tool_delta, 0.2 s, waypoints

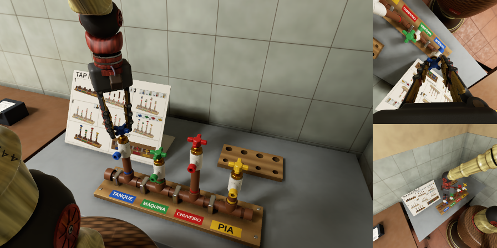R -177 380 538, 0 100 0, -89 0 -45, 35. Base. Camera 638, 1 57 82, 100 -2 0

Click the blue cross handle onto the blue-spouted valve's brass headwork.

R500500506500500500465 B500500500
